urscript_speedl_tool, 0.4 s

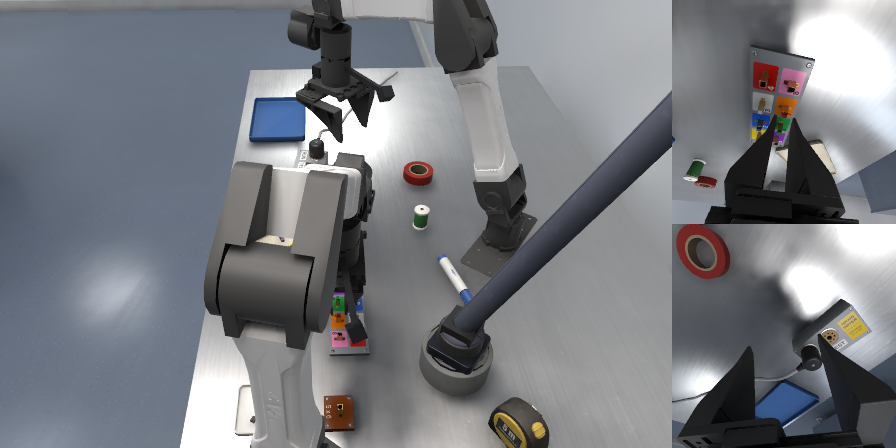R 33 572 947, -1 100 0, -64 0 -77, 75. L 5 648 549, -1 96 26, -100 0 -3, 18. Camera 687, 0 66 76, 100 0 0

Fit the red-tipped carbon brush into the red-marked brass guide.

speedl(in_tool([0.000, 0.000, 0.000, 0.00, 0.00, 0.00]), a=5) # right
rq_move(0) # right
speedl(in_tool([0.002, 0.000, 0.010, 0.00, 0.00, 0.00]), a=5) # left
rq_move(196) # left
